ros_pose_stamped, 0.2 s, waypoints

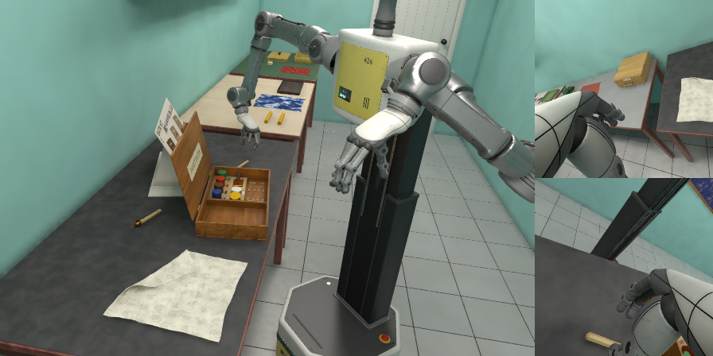R 193 -581 99, 14 -6 -99, -31 95 -10, 45, tips 14 20 134, 26 81 136, 7 81 135, -11 43 71. L 504 447 486, 0 0 -100, -100 0 0, 104, tips 9 10 133, 25 -112 135, 7 -113 135, -11 -113 131. Base. Camera 1078 996 868, -48 -75 -46, -86 51 6
right_pose: {position: {x: 0.1932, y: -0.5813, z: 0.0988}, orientation: {x: -0.159, y: 0.984, z: -0.042, w: 0.062}}
right_gripper: {position: 0.0446}
right_thumb: {thumb_x: 0.0136, thumb_y: 0.0204, thumb_z: 0.1340}
right_index: {index_x: 0.0260, index_y: 0.0813, index_z: 0.1356}
right_middle: {middle_x: 0.0070, middle_y: 0.0810, middle_z: 0.1355}
right_ring: {ring_x: -0.0106, ring_y: 0.0433, ring_z: 0.0709}
left_pose: {position: {x: 0.5040, y: 0.4469, z: 0.4859}, orientation: {x: 0.707, y: -0.707, z: -0.001, w: 0.001}}
left_gripper: {position: 0.1037}
left_thumb: {thumb_x: 0.0088, thumb_y: 0.0099, thumb_z: 0.1331}
left_index: {index_x: 0.0249, index_y: -0.1125, index_z: 0.1348}
left_middle: {middle_x: 0.0065, middle_y: -0.1126, middle_z: 0.1353}
left_ring: {ring_x: -0.0113, ring_y: -0.1133, ring_z: 0.1313}
base: {forward: 0.0000, left: 0.0000, turn_left: 0.000}

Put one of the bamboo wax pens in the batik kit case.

right_pose: {position: {x: 0.1997, y: -0.5726, z: 0.0879}, orientation: {x: -0.184, y: 0.981, z: -0.031, w: 0.050}}
right_gripper: {position: 0.0451}
right_thumb: {thumb_x: 0.0135, thumb_y: 0.0205, thumb_z: 0.1340}
right_ring: {ring_x: -0.0106, ring_y: 0.0433, ring_z: 0.0710}
left_pose: {position: {x: 0.5041, y: 0.4471, z: 0.4858}, orientation: {x: 0.707, y: -0.707, z: 0.000, w: 0.001}}
base: {forward: 0.0001, left: 0.0000, turn_left: 0.000}
